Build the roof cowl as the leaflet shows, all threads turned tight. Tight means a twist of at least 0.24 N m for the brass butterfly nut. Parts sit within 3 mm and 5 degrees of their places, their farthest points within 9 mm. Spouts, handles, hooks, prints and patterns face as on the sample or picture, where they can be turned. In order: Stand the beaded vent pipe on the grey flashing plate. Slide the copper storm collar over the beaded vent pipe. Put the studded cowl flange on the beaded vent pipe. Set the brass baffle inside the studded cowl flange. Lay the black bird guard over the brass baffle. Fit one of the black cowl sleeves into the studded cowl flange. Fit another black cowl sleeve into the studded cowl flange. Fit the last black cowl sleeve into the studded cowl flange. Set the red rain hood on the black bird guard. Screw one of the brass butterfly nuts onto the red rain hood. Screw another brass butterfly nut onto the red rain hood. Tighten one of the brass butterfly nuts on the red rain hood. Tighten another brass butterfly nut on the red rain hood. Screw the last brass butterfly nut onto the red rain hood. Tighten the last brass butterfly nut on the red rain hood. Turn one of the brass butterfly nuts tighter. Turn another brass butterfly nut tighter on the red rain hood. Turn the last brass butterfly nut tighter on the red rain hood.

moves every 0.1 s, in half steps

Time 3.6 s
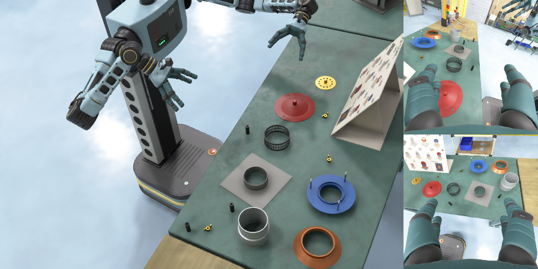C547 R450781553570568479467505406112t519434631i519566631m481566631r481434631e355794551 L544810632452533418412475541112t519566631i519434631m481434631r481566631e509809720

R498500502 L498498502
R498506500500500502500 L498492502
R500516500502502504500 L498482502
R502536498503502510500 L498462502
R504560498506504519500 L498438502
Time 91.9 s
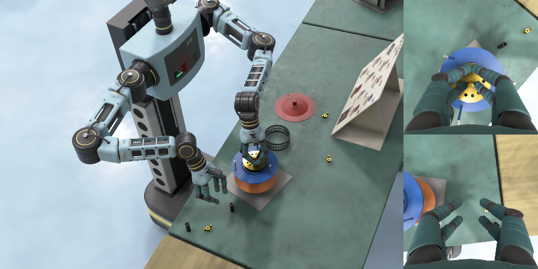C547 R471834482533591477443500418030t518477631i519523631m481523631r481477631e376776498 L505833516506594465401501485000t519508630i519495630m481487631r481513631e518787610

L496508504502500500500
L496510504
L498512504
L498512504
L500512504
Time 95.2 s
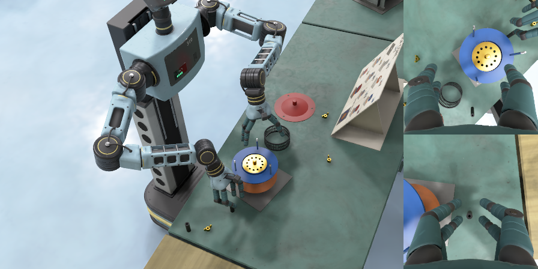C547 R484848487534591477443500418030t518477631i519523631m481523631r481477631e390782494 L514823535509594467403501477112t519566631i519433631m481433631r481567631e530785625

L529502569500492500500
L529508569500492500500
L527514567502492500500
L528518563502492502500
L524528559502492500500
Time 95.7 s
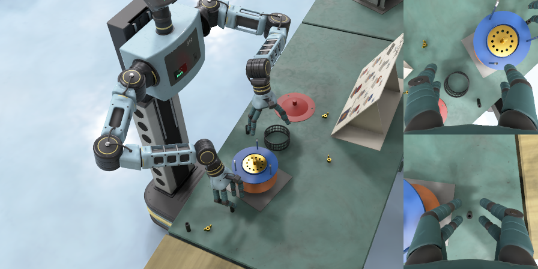C547 R484848487534591477443500418030t518477631i519523631m481523631r481477631e390782494 L520825549510594467404500471112t519566631i519433631m481433631r481567631e535787638

L523536555500492500500
L519546548500494500500
L518552542
L516558540502496500500
L516560538502494500500
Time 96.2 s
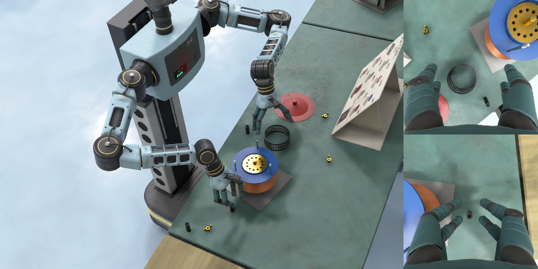C547 R484848487534591477443500418030t518477631i519523631m481523631r481477631e390782494 L524836558511594468406500467112t519566631i519433631m481433631r481567631e537791649

L516562538
L516560538500496500500
L514558536500496500500
L513552533500496500500
L509542527
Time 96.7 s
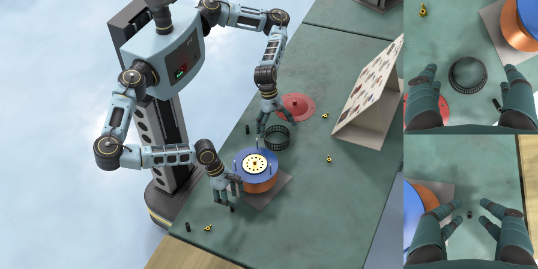C547 R484848487534591477443500418030t518477631i519523631m481523631r481477631e390782494 L527849565512594468407500464112t519566631i519433631m481433631r481567631e536796657

L506530521500498500500
L505518515
hold
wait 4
L498498500
R500498504
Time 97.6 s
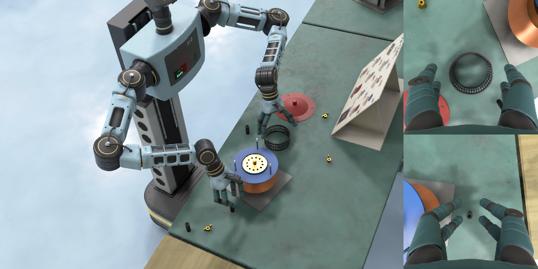C547 R484848487533591477443500418030t518477631i519523631m481523631r481477631e390782494 L528852567512594469407500463112t519566631i519433631m481433631r481567631e536797660

hold
hold
R500498502
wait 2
R500498502 L498504502
L498510502498500500500
L498526502
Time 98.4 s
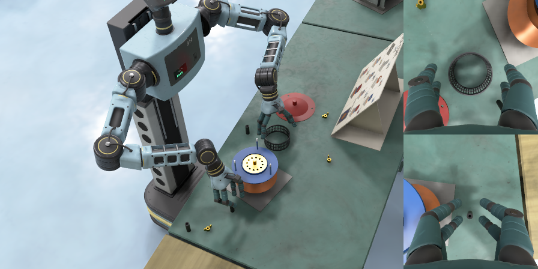C547 R484848487533591477443500418030t518477631i519523631m481523631r481477631e391782494 L528852567512594468407500463112t519566631i519433631m481433631r481567631e536798660

L498538504
L498548504
L498548504
L498538502
L498526502
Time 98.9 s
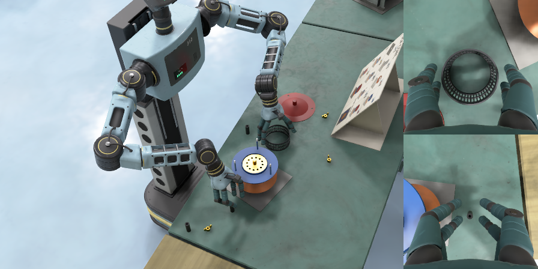C547 R484848487533591477443500418030t518477631i519523631m481523631r481477631e391782494 L528861567512594468407500463112t519566631i519433631m481433631r481567631e534801660

hold
hold
hold
Lt500495500i500506500m500506500r500494500
hold
Lt500495500r500495500
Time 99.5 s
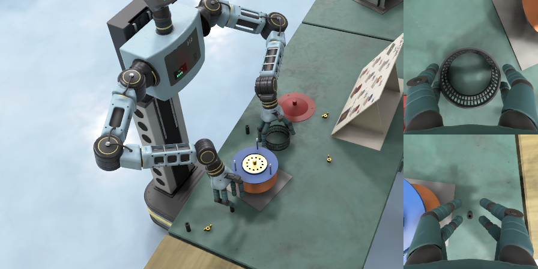C547 R484848487533591477443500418030t518477631i519523631m481523631r481477631e391782494 L528863567513594468407500463108t519562631i519438631m481438631r481562631e534802660

Lt500495500i500505500m500505500r500495500
Lt500495500i500505500m500505500r500495500
Lt500495500i500505500m500505500r500495500
Lt500496500i500505500m500505500r500495500
Lt500495500i500505500m500505500r500495500
Lt500501500i500499500m500500499r500499500
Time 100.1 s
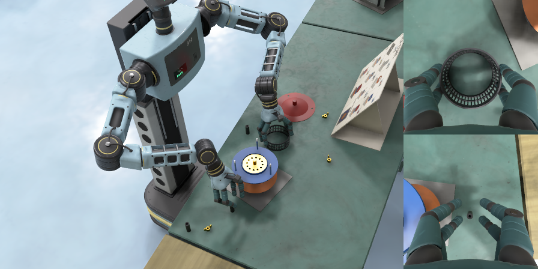C547 R484848487533591477443500418030t518477631i519523631m481523631r481477631e391782494 L528863567513594468407500463094t519555631i519444631m481445631r481555631e534802660

Lt500495501i500509502m500508502r500492502
Lt500489501i500519502m500518502r500483502
Lt500483501i500526501m500526501r500475501
Lm500524501
Lm500524501
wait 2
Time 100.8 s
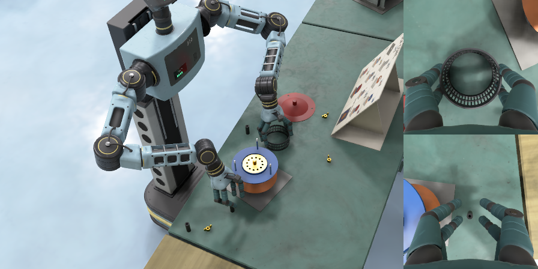C547 R484848487533591477443500418030t518477631i519523631m481523631r481477631e391782494 L528863567513594468407500463090t519553631i519446631m481447631r481553632e534802660

L500488502
L498474500
L497448494500502500500
L491424487500504500500
L486402475500510500500
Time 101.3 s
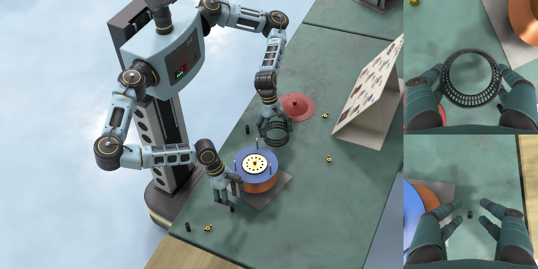C547 R484848487533591477443500418030t518477631i519523631m481523631r481477631e391782494 L527854566512594468406500465090t519553631i519446631m481447631r481553632e535799659

L482388464500514500500
L476380455500516500500
L475378453500518500500
L473380449500520500500
L471384447500520500500
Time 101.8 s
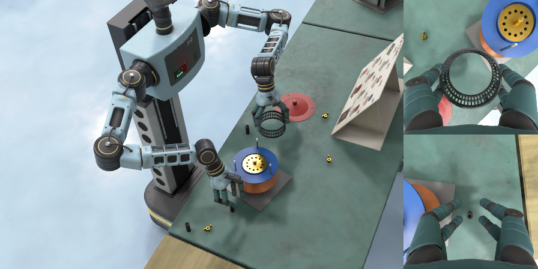C547 R484848487533591477443500418030t518477631i519523631m481523631r481477631e391782494 L522829555508594467403500477090t519553631i519446631m481447631r481553632e537790649

L466396438500524500500
L463412428500528500500
L455434413500532500500
L450456402500536500500
L446474396498538500500
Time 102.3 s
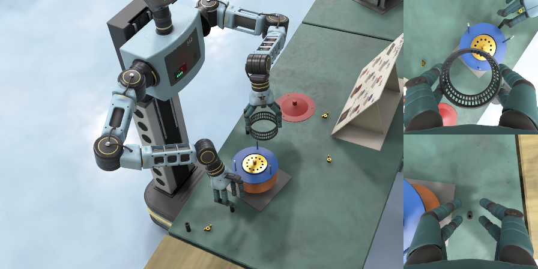C547 R484848487533591477443500418030t518477631i519523631m481523631r481477631e391782494 L513813537500594467400500499090t519553631i519446631m481447631r481553632e533781630

L446492396498538500500
L453518411498534500500
L463544428498528500500
L477572453498518500500
L486588475496510500500
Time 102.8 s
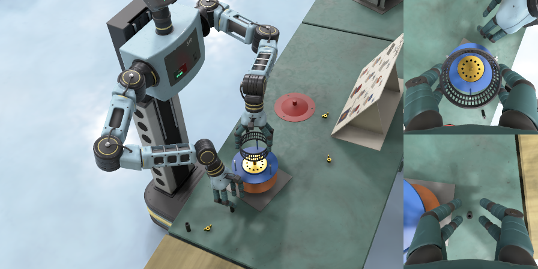C547 R484848487533591477443500418030t518477631i519523631m481523631r481477631e391782494 L505820520493595468402499520090t519553631i519446631m481447631r481553632e522781613

L495584491
L498566500
L502540504
L500518504
hold
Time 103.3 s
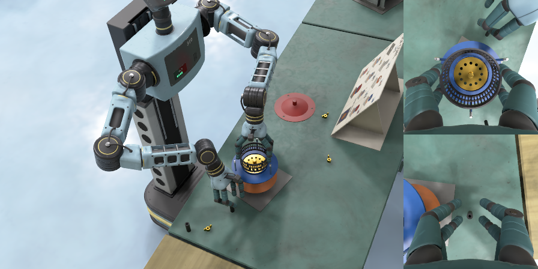C547 R484848487534591477443500418030t518477631i519523631m481523631r481477631e391782494 L504831520493594467402500521090t519553631i519446631m481447631r481553632e522786613

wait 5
L502498504
hold
hold
hold
L498500504
L497504506502500498500
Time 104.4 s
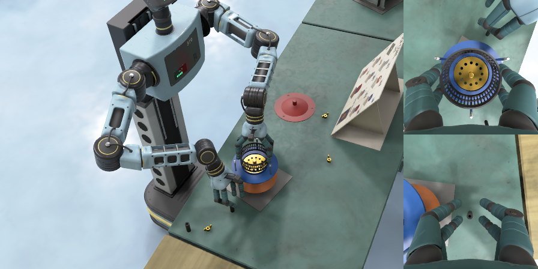C547 R484848487534591477443500418030t518477631i519523631m481523631r481477631e391782494 L504832520493594467402500521090t519553631i519446631m481447631r481553632e522787614

L497508506
L497512506
L497516506
L498516504
L500516504
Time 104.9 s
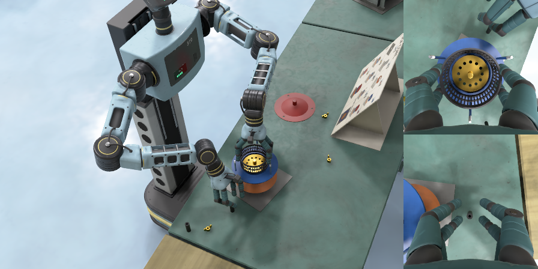C547 R484848487533591477443500418030t518477631i519523631m481523631r481477631e391782494 L504835520493594468402500521090t519553631i519446631m481447631r481553632e521788614

L500516504
L500514504
L500510504
hold
hold
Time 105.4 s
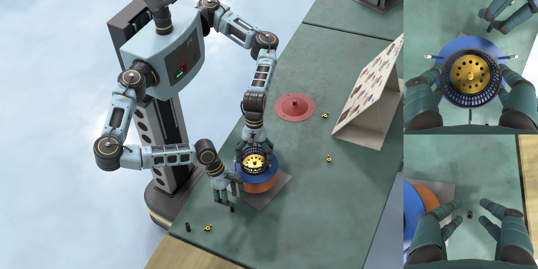C547 R484848487534591477443500418030t518477631i519523631m481523631r481477631e391782494 L504837520493594468402500521090t519553631i519446631m481447631r481553632e521789614

R500506504 Lt499489501i501518501m501518501r501482501
R500514504 Lt500496501i500506501m500506501r500494501
R500528504 Lt500501500i500499500m500499500r500501500
R498540504 Lt500503500i500497500m500497500r500503500
R498542504 L500492502t500505500i500496500m500495500r500505500
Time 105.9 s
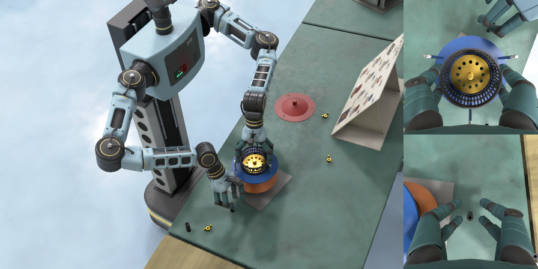C547 R484853487534591477443500418030t518477631i519523631m481523631r481477631e391784494 L504837520493594468402500521096t519556631i519443631m481444631r481556631e521789614

R498536504 L498484502t500509500i500491500m500491500r500510500
R498524504 L498468502i500493500m500493500r500507500
R500514504t500505500i500495500m500496500r500505500 L498454504t500504500i500497500m500496500
L499442506
Rt500505500m500496500r500505500 L499436508t500494500i500506500m500506500r500495500
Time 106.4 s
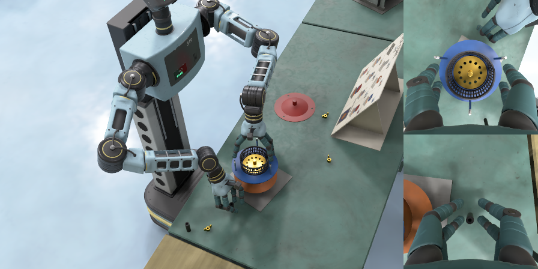C547 R484858487534591477443500418022t518481631i519520631m481520631r481480631e392785494 L504829521493594468402500521110t519564631i519437631m481436631r481563631e522786613

Rt500505500i500495500m500496500r500505500 L498444520500498500500t500488500i500512500m500512500r500489500
Rt500505500i500495500m500496500r500505500 L499456530t500488500i500511500m500511500r500489500
Rt500505500m500496500r500505500 L497476548498494500500t500489500i500511500m500511500r500490500e525506533
Rt500505500i500495500m500496500r500505500 L496492562498492502500t500488500i500511500m500511500r500490500
Rt500505500i500495500m500496500r500505500 L495506572498490502500t500488500i500511500m500511500r500489500
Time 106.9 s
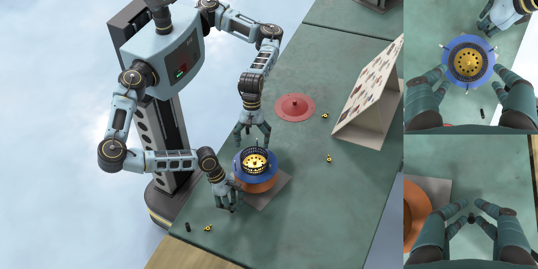C547 R484858487534591477443500418008t518489631i519513631m481516631r481486631e392785494 L503823529494594466402501518075t519545631i519454631m481453631r481548632e526784619

Rt500505500m500501500r500501500 L494512576498490502500t500489500i500511500m500511500r500490500
Rt500505500i500495500m500501500r500500499 L494516578498490500500t500488500i500511500m500511500r500490500
Rt500505500i500495500r500500499 L494518578498490502500t500488500i500511500m500511500r500489500
Ri500495500 L494522576498490502500t500488500i500512500m500512500r500489500
Rt500501500i500497500m500499500r500501500 L493526574498490502500t500495500i500512500m500512500r500488500
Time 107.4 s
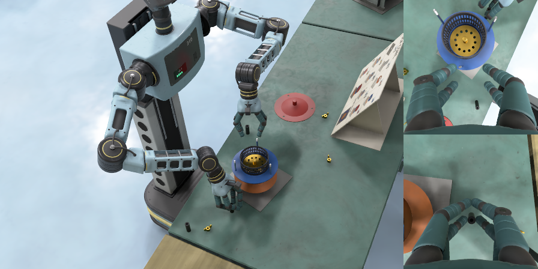C547 R484858487534591477443500418000t518494632i519508632m481517631r481486631e392785494 L503826544497593463401500510041t519527631i519470632m481469632r481533632e533788633

Rt500504498i500495498m500494498r500506498 L493534570498490502500t500495500i500506500m500506500r500489500
L493538568498490500500i500505499m500506499r500494499
Ri500495497m500494498r500506498 L495542568500490500500t500497499i500504499m500504499r500496499
L495544566500490500500t500493498i500512497m500512497r500490497
Ri500495498 L495544566498492502500t499500500i500501500m500501500r500498500
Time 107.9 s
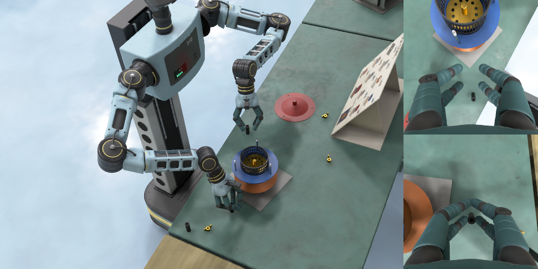C547 R484858487534591477443500418000t518495631i519508631m481516631r481487631e392785494 L502835558500592462400501503024t519520630i519480630m481480630r481521630e536793646

L495546566498492502500t500502501
L495544566498492502500t500503501r500503501
Ri500495498 L494544564498490500500
L494542560498490500500
Ri500496498 L494538556498492500500
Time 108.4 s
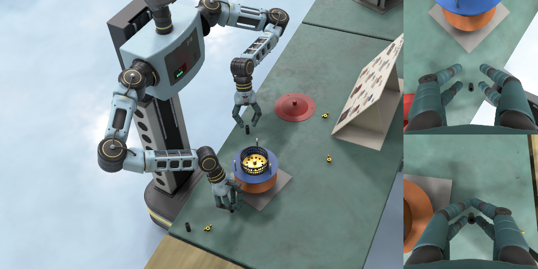C547 R484858487534591477443500418000t518495631i519508631m481516631r481487631e392785494 L500844571502591460400500496030t519523631i519477631m481477631r481523631e536797660

L495530546
L497522534500496500500
L498512520
hold
Rt500502498
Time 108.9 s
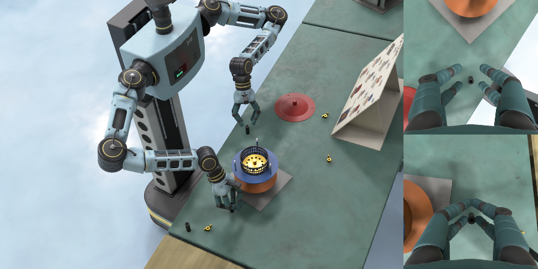C547 R484858487533591477443500418000t518495631i519508631m481516631r481487631e392785494 L500848577503591460400500494030t519523631i519477631m481477631r481523631e535798667

hold
Rt500502499
hold
hold
hold
L500500500
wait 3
R500486502
R500472502
R502446504
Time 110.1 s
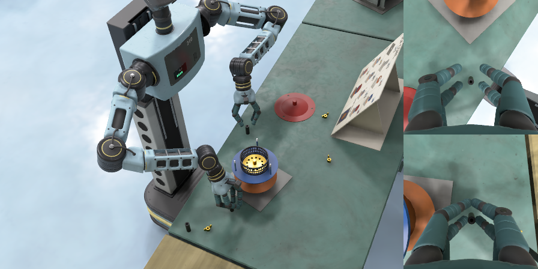C547 R484855487533591477443500418000t518495631i519508631m481516631r481487631e392785494 L500848576503591460400500494030t519523631i519477631m481477631r481523631e535798666

R505424507
R517406512498498500500
R532396517i500497499e529472493
R553398530t500502499e553478491
R573404537500498502500e577478490
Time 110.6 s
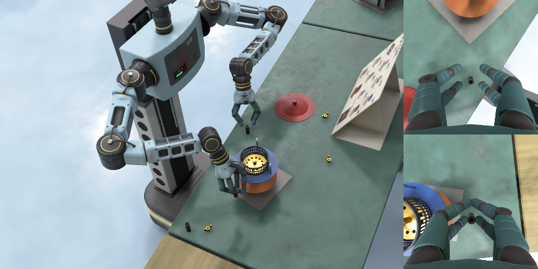C547 R490836491534591477444500417000t518495631i519508631m481516631r481487631e395780493 L500848576503591460400500494030t519523631i519477631m481477631r481523631e535798666

R584412545i500497498
R590418549500496502500
R593420552
R593428552
R590442549498498500500
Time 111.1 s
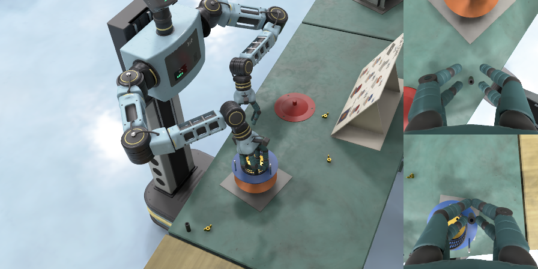C547 R510819500533592478445499416000t518495631i519508630m481516631r481487631e416776493 L500848576503591460400500494030t519523631i519477631m481477631r481523631e535799666

R580460544
R561482534 L498500502
R540496524500498498500
R519502512
hold
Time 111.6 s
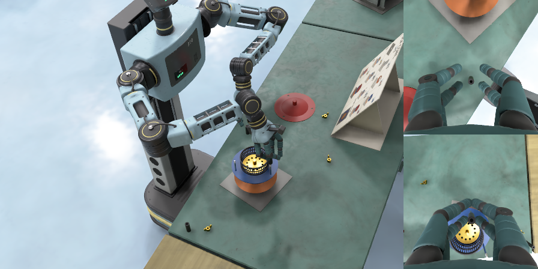C547 R521816506533592478446499416000t518495631i519508630m481516631r481487631e429774497 L500848577503591460400500494030t519523631i519477631m481477631r481523631e535799666

hold
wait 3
R498504502
R498508502
R498516502
R498524502
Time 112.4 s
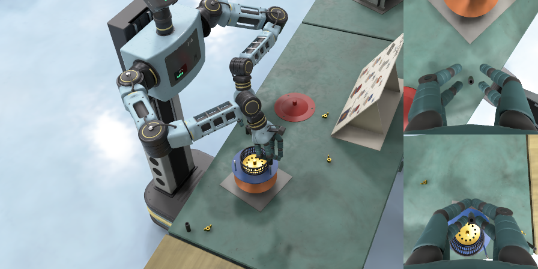C547 R521817506533592478447499415000t518495631i519508630m481516631r481487631e429775497 L500848577503591460400500494030t519523631i519477631m481477631r481523631e535799666

R498536502
R498544502
R498550502
R498548502
R498542502
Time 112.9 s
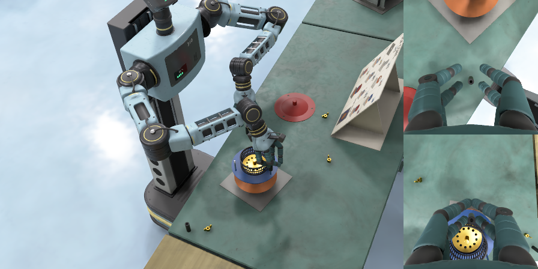C547 R521827506533592478447499415000t518495631i519508630m481516631r481487631e429778497 L500848577503591460400500494030t519523631i519477631m481477631r481523631e535799666

R498534502
R498524502
R498514502
R498506502
hold
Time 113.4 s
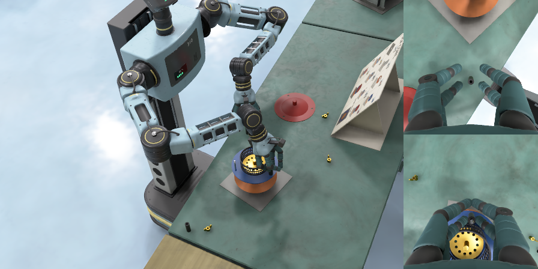C547 R521832506533592478447499415000t518495631i519508630m481516631r481487631e429780497 L500848577503591460400500494030t519523631i519477631m481477631r481523631e535799666

hold
hold
L498506502
Rt500497500i500501500m500497499r500502499 L496516502
Rt500489501i500508501m500501500r500497500 L496530504
R498496500t500485501i500513501m500504500r500493500 L496540504
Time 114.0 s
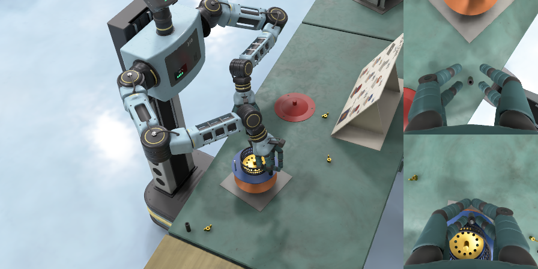C547 R521832506533592478447499415003t518491631i519510630m481516631r481486631e429780497 L500851577503591460400500494030t519523631i519477631m481477631r481523631e534800666

R498488500t500487500m500505500r500493500 L498542504
R498474502t500493500 L498536502
R498450502m500502500 L498524502
R494430499t500497500i500504500m500503500r500496500 L498516502t500495500i500505500m500505500r500495500
R482426494500502500500i500503500
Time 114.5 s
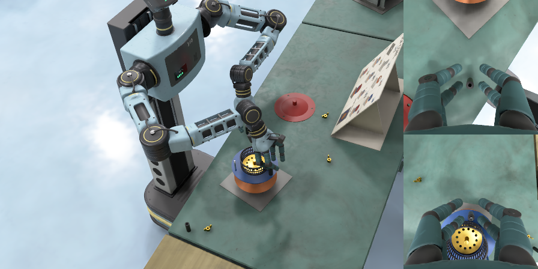C547 R521825506533592478447499416027t518478631i519522631m481521631r481479631e429778497 L500858577503591460400500494028t519522631i519478631m481478631r481522631e533803667

R467436487500506500500t500499500i500502500 Lt500495500i500505500m500505500r500495500
R444466474500512500500 Lt500495500i500505500m500505500r500495500
R425494464500518500500 Lt500495500i500505500m500505500r500495500
R408520457500522500500 Lt500495500i500505500m500505500r500495500
R398536454500522500500 Lt500495500i500505500m500505500r500495500
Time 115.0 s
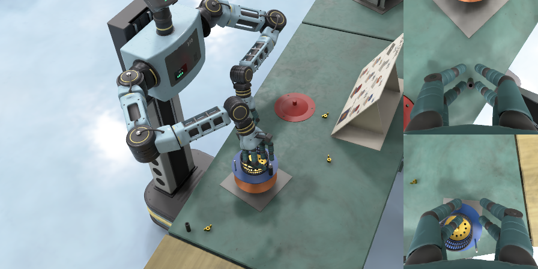C547 R509819500532591475439499421030t518477631i519523631m481523631r481477631e418776493 L500858577502591460400500494012t519514631i519485631m481485631r481515631e533803667

R394544451500524500500 Lt500495500i500505500m500501500r500499500
R392548451500524500500 Lt500495500i500505500m500499500r500501500
R392548451500524502500 Lt500495500i500505500
R392548451500524502500 Lt500495500i500505500
R392548451502524502500 Li500505500r500499500
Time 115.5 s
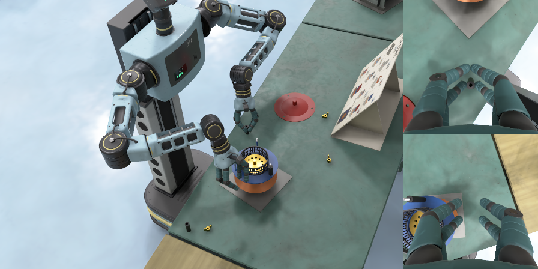C547 R486829489527591470426500432030t518477631i519523631m481523631r481477631e396779492 L500858577503591460400500494000t519506631i519492631m481485631r481515631e533803667

R393546449500526500500 Lt500496498i500506497m500508497r500491497
R392546451500526500500 Lt500495497i500507496m500510497r500490497
R392546451500524500500 Lt500496498i500505497m500508498r500493498
R392546451500524502500 Li500505498
R394546451500524502500
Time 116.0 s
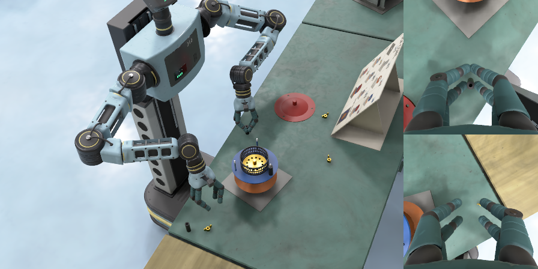C547 R463839478522591465415500447030t518477631i519523631m481523631r481477631e375778498 L500858577503591460400500494000t519505631i519493631m481487631r481513631e533803667

R400544454500524500500 Lm500506498
R408538459500522500500
R425530466500516500500 Lt500497499i500505498
R444522476500512500500
R469512487
